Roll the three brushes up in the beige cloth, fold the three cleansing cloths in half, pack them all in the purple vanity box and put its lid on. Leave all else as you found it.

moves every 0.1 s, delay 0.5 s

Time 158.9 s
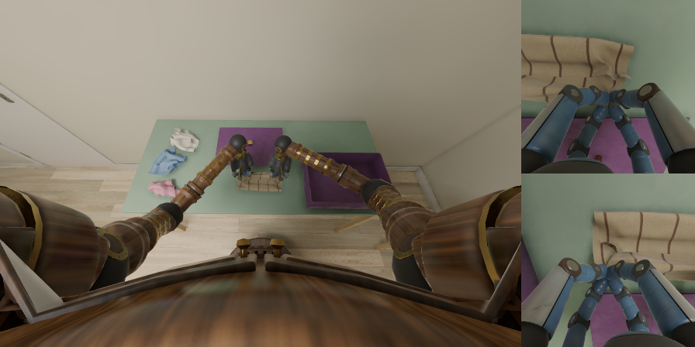C563 R526731370500600500430500571003t500487675i508498672m500510673r489501674e604646303 L474730372500600500429500430006t500514674i511502673m498489673r488499673e413662287 E500562

hold
hold
hold
hold
hold
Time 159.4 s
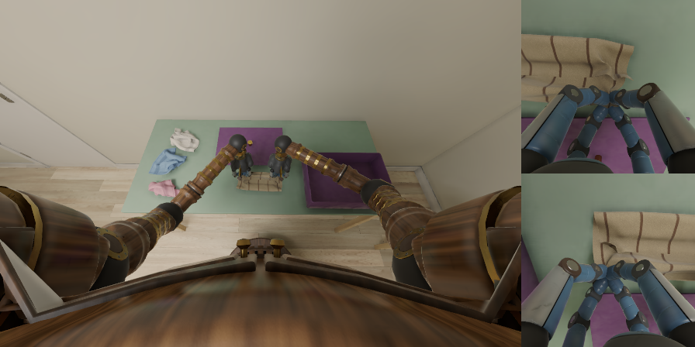C563 R526731370500600500430500571003t500487675i508498672m500510673r489501674e604646303 L474730372500600500429500430006t500514674i511502673m498489673r488499673e413662287 E500562

hold
R500498496502500500500 L499499496502500500500
R500497492505500500500 L499497492504500500500e498504488
R500496487506500500500 L499496487506500500500e498507480
R500495483506500500500 L499495485507500500500
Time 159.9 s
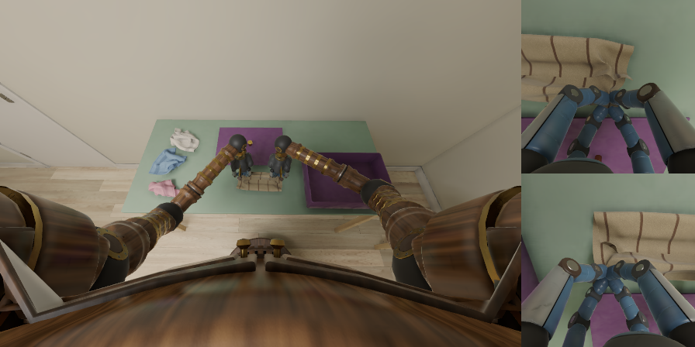C563 R526731370500600500430500571004t500487675i508498672m500510674r489501674e604646303 L474730372500600500429500430006t500514674i511502673m498489673r488499673e413662287 E500562

R500496482507500500500 L499496483507500500500
R500497482507500500500e511502486 L498497483506500501500
R500499484506500499500 L498499484506500501500
R500500486506500499500 L499500486506500501500
R499502485506500500500t500513492r519499487 L499501486506500500500
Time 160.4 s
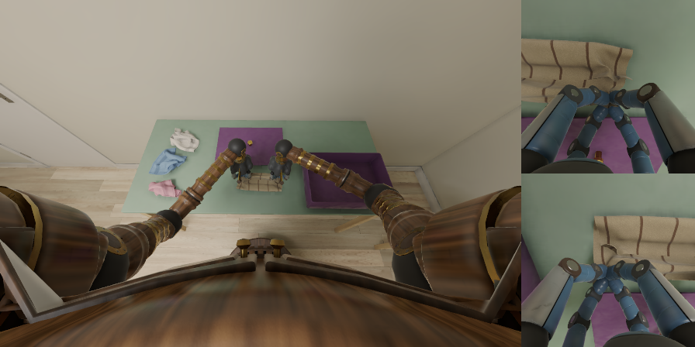C563 R526729367500600506430495571004t500487675i508498672m500510674r489501674e607647299 L474729369500600507429505430006t500514674i511502673m498489673r488499673e412665281 E500562

R499502485506500500500 L499502485506500500500e489500484
R500503485505500500500 L500503485506500500500e487498486
R500504485505500500500 L501503485505500500500e484496490
R500504486506500500500 L500505486505500500500
R500505486506500500500 L499506486505500500500
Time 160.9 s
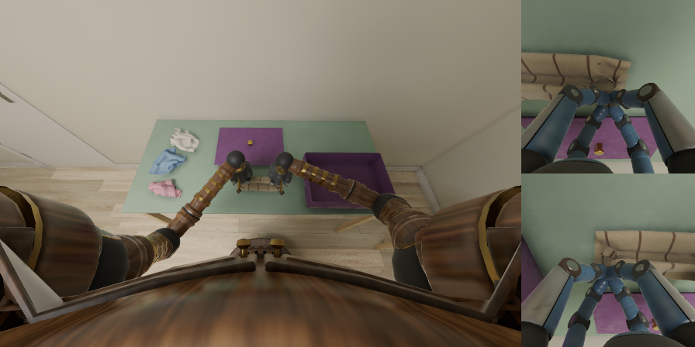C563 R526729359500598519430486570004t500487675i508498672m500510674r489501674e613649291 L473729362500598520429514431006t500514674i511502673m498489673r488499673e411669266 E500562

R499506486506500500500 L499506485505500500500
R500507486506500499500 L500507486506500500500
R500507487506500500500 L500507488506500499500
R500507488506500500500 L499507489506500499500
R500507490506500500500 L500507489505500500500
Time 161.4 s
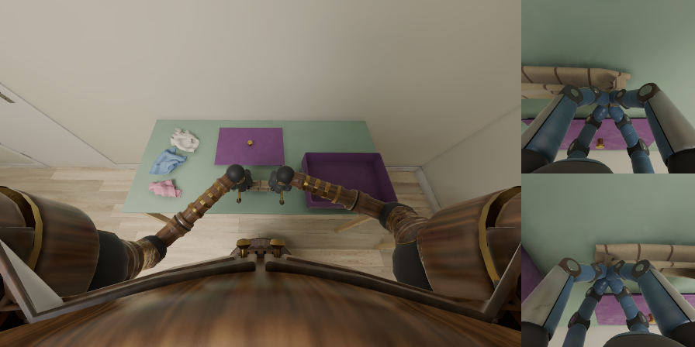C563 R526731352500595530430479568004t500487675i508498672m500510674r489502674e617650284 L473731355500595531429521433006t500514674i511502673m498489673r488499673e402667259 E500562

R499507491506500500500 L500507490505500500500e488495500
R500507491505500500500 L500507491505500500500e486493504
R500507492505500500500 L500507492505500500500e488493505
R500505494505500500500 L500506494504500500500
R499503495504500500500 L500504495504501499500
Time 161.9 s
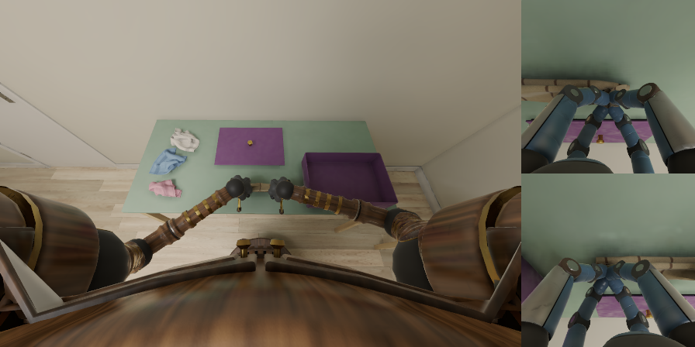C563 R526735346500591541430471565004t500487675i508498672m500510674r489502674e620651279 L473735349500591541429529436006t500514674i511502673m498489673r488499673e392664256 E500562

R500501497
L499500499501500500500
hold
hold
L500499499
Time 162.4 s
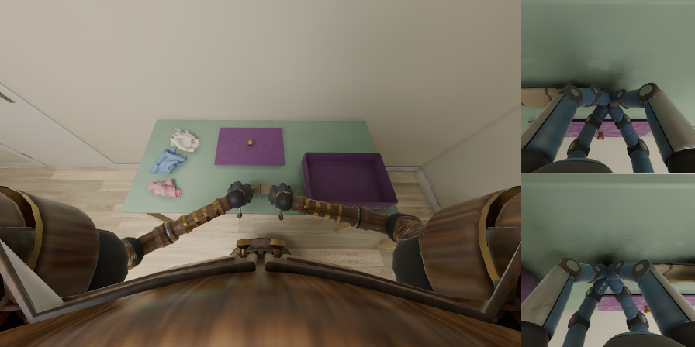C563 R526738343500587549430465562004t500487675i508498672m500510674r489502674e620652275 L473738346500587549429535439006t500514674i511502673m498489673r488499673e386661257 E500562

hold
hold
hold
hold
hold
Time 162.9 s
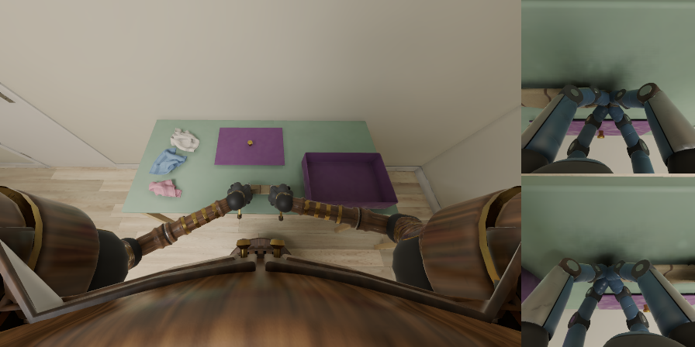C563 R526739343500587550430465562004t500487675i508498672m500510674r489502674e621652275 L473739345501586550429536440006t500514674i511502673m498489673r488499673e385660256 E500562

hold
hold
hold
hold
hold
hold
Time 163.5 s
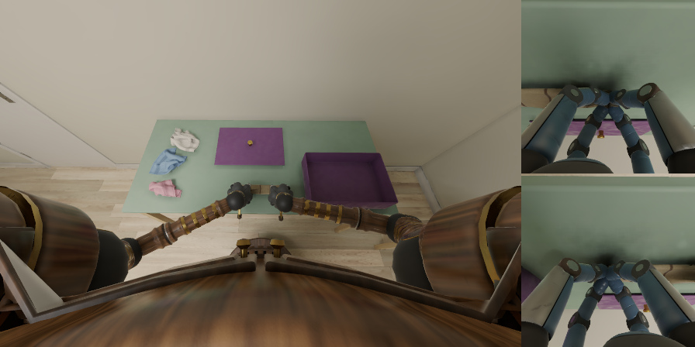C563 R526739343500587550430465562004t500487675i508498672m500510674r489502674e621652275 L473739345501586550429536440006t500514674i511502673m498489673r488499673e385660256 E500562

hold
hold
hold
hold
hold
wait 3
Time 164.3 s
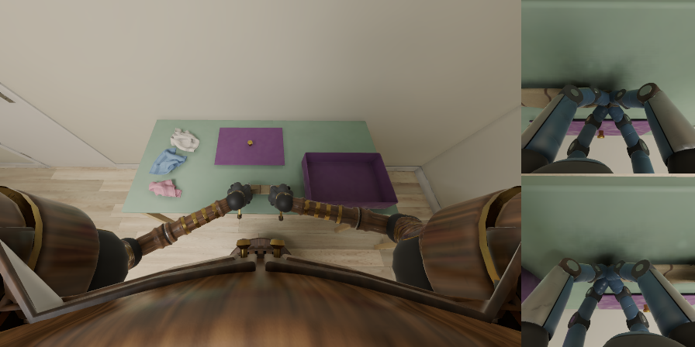C563 R526739343500587550430465562004t500487675i508498672m500510674r489502674e621652275 L473739345501586550429536440006t500514674i511502673m498489673r488499673e385660256 E500562

hold
hold
hold
hold
hold
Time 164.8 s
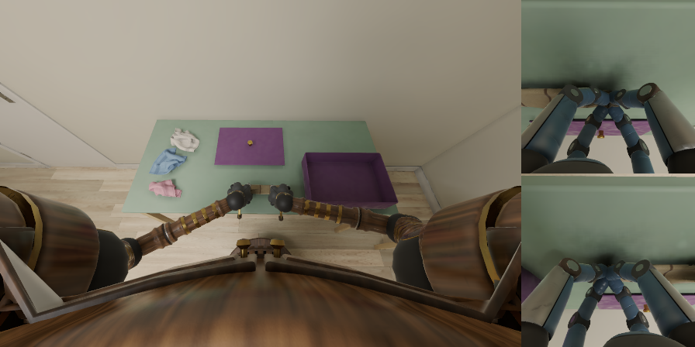C563 R526739343500587550430465562004t500487675i508498672m500510674r489502674e621652275 L473739345501586550429536440006t500514674i511502673m498489673r488499673e385660256 E500562

hold
hold
hold
hold
hold
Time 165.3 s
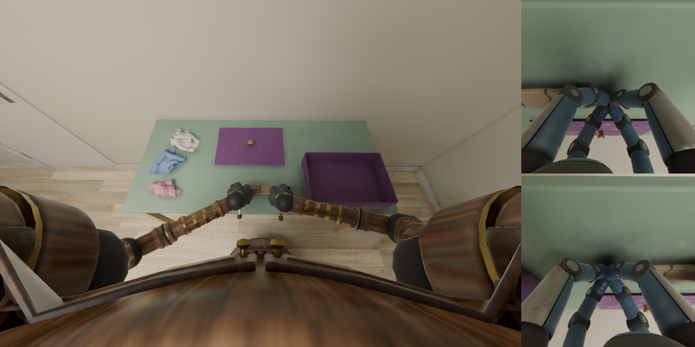C563 R526739343500587550430465562004t500487675i508498672m501510674r489502674e621652275 L473739345501586550429536440006t500514674i511502673m498489673r488499673e385660256 E500562

hold
hold
hold
hold
Lr516501490
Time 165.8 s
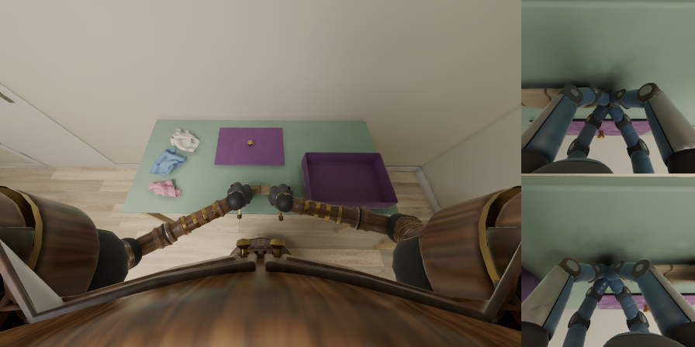C563 R526739343500587550430465562004t500487675i508498672m501510674r490502674e621652275 L473739345501586550429536440006t500514674i511502673m498489673r488499673e385660256 E500562

hold
hold
Li484498490
hold
hold
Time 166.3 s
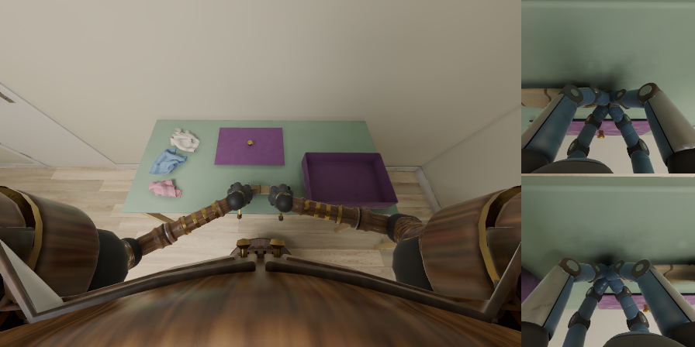C563 R526739343500587550430465562004t500487675i508498672m501510674r490502674e621652275 L473739345501586550429536440006t500514674i511502673m498489673r488499673e385660256 E500562

Lt500489494
Lr517501490
Lm502517490
Le499500504
Lt500489493e495496513
Li483498489m501518489r518501489e492492520
Le491490523
Lt500488493e491490524
Le492489525
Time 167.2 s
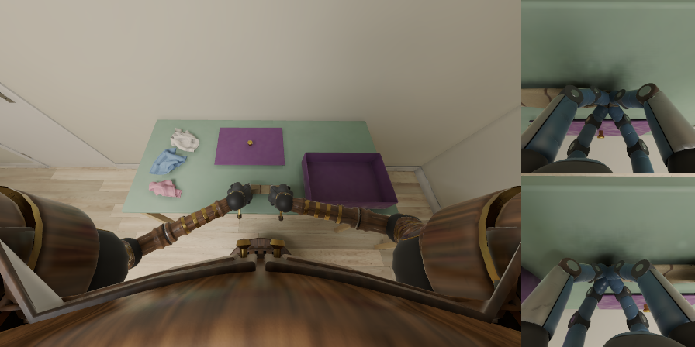C563 R526739343500587550430465562004t500487675i508498672m501510674r490502674e621652275 L473739345501586550429536440006t500514675i511501673m498488673r489499673e385660256 E500562

Lr518501488e493488526
Le494488526
Le494488526
Le495487527
Le497486527
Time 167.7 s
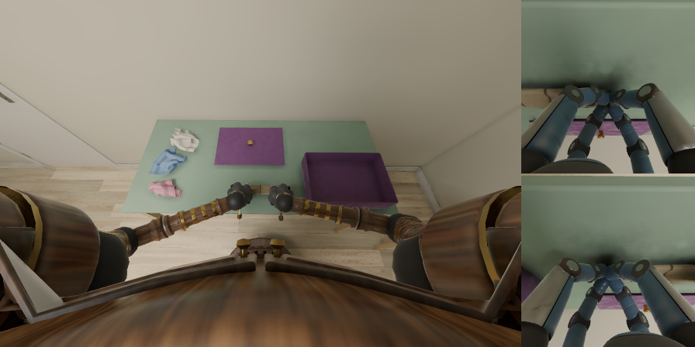C563 R526739343500587550430465562004t500486676i508498672m501510674r490502674e621652274 L473739345501586550429536439006t500514675i511502674m499489674r489499674e381656266 E500562

Le498486528
Le499485528
Le500485528
Le501485527
Le502485527
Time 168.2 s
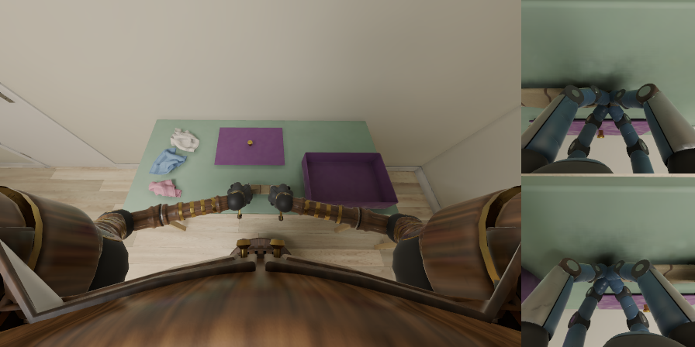C563 R526739343500587550430465562004t500486676i508498672m501510674r490502674e621652274 L473738345501586551429536440006t500514675i511502674m499489674r489499674e377649280 E500562

Le504484528
L500500499499500500500e505483528
Le506483527
Ri484502490 Le507483526
Le509483526
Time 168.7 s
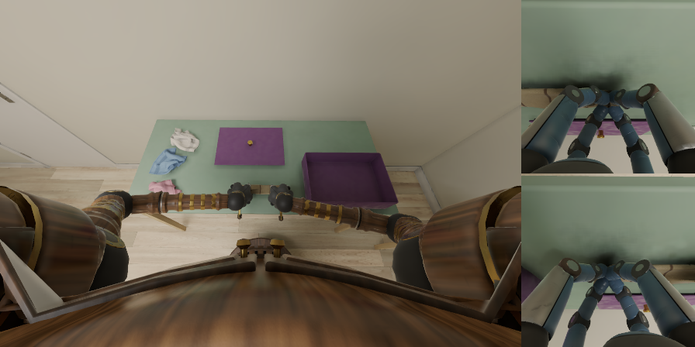C563 R526739343500587550430465562004t500486676i508498672m501510674r490502674e621652274 L473739345500586551429536440006t500514675i511502674m499489674r489499674e377641294 E500562

Le510482526
Le511483526
L499499499e512483525
Le514482525
Le515482524
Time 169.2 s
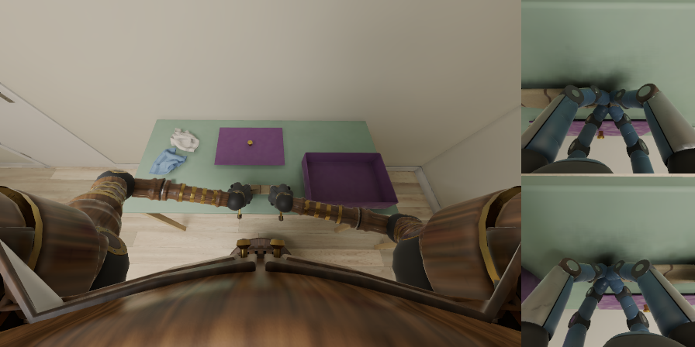C563 R526739342500587550430465562005t500486676i508498672m501510674r490502674e621652274 L473739345501587550429536439006t500514675i511502674m499489674r489499674e379633308 E500562

Le516484522
R500501498502500500500 L500500499502500500500e512492513
R500502497505500500500 L500501498504500500500e507503502
R500503496507500500500 L499503496507500501500e503512493
R500503495508500500500 L500504495509500500500e501518487
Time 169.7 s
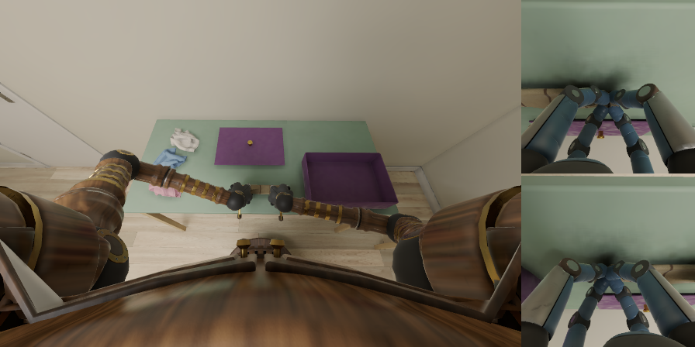C563 R526739342500587550430465562005t500486676i507498672m501510674r490502674e621652274 L473739345501587550429536439006t500514675i511502674m499489674r489499674e385623322 E500562

R500504494509500499500e500497509 L500505493509500500500e490529470
R500505494509500500500e500489531 L500505493509500500500e479540450
R499503496506500500500e499485540 L499504495507500500500e476542438
R499501498503500500500e497485538 L500503497505500500500e479538435
Re495485536 L501500499505500500500e485535435
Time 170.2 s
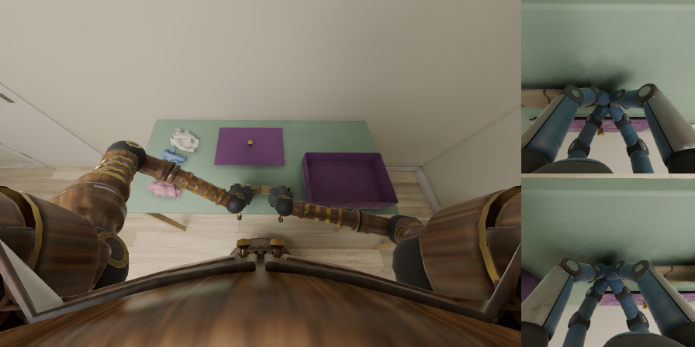C563 R526739342500583555430461560005t500486676i507498672m501510674r490502674e621652273 L473739344500583555429539441006t500514675i511502674m499489674r489499674e390621326 E500562

R500499500e495489525 L502498501504500500500e493524453
Re497495511
hold
R501500500 L500499499501500499500
hold
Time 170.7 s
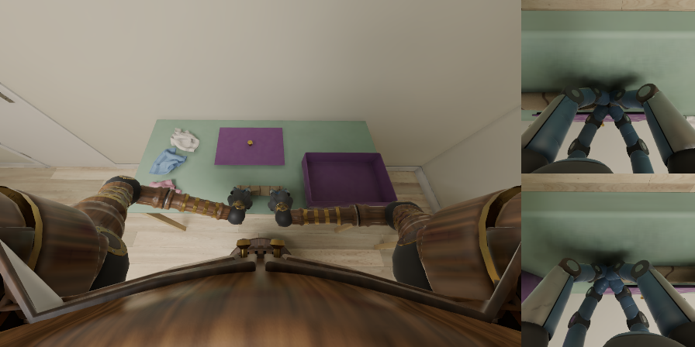C563 R526741340500576565430454554005t500486676i507498672m501510674r490501674e621647286 L473742343500576565429546447006t500514675i511502674m499489674r489499674e381640301 E500562

hold
hold
Rt500513492i485502490r518499488
R500499499i486502491m499483489r516499489
R500498499t500507496i493502496m499490494r510499494 Lt500493496i489498493m501511493r511501493
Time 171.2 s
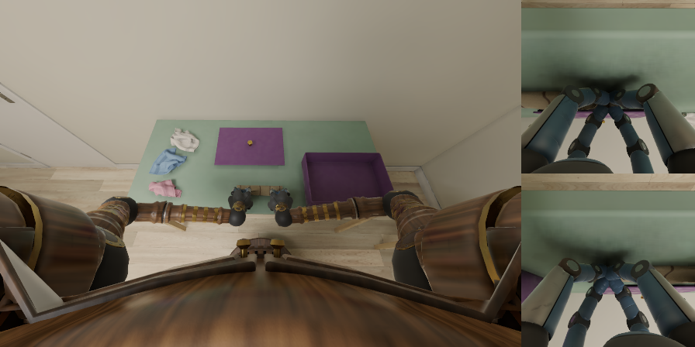C563 R525741341500576565430454554005t500486676i507498672m501510674r490501674e619644293 L473741343500574568429548448006t500514675i511502674m499489674r489499674e379646289 E500562

R500497498t500499500i505502502m499502500r498499501 L500498499t500502501i503498501m501498501r498501501e501498505
R500497498t500490503i516502506m499513504r487499505 L500497499t500510504i513498505m501488505r488501505e501496510
R500497499t500492503i514502506m499510504r488499505 L500497498t500510504i514498505m502487505r487501505e502496511
R500496499t500491502i513501504m499511503r487499503 L500497498t500510503i513499504m501487504r488500504e501498505
R500496498t500497501i506500502m500505502r494499502 L501496498t500504501i506500502m500494501r495500501
Rt500496500i505500501m500505501r495500501 Lt500505500i503500500m500496500r497500500
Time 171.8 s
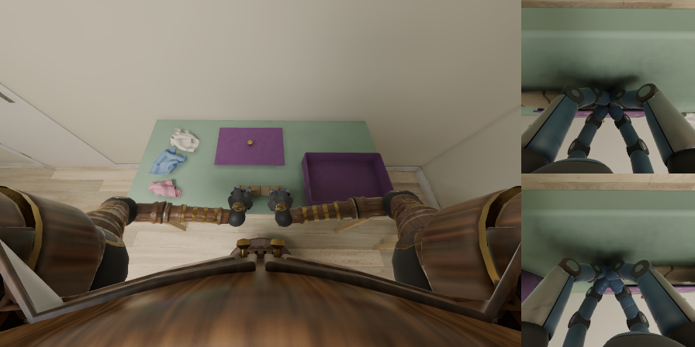C563 R526741341501576565430454554005t500486676i508498673m501511674r490501674e619644293 L473741343500573568429548449006t500514675i511502674m499489674r488499674e379646288 E500562

R500498498t500498500r497500500 L500498499t500503500i501500500e500503495
Ri502500500 Lt500501500m500499500
hold
hold
hold
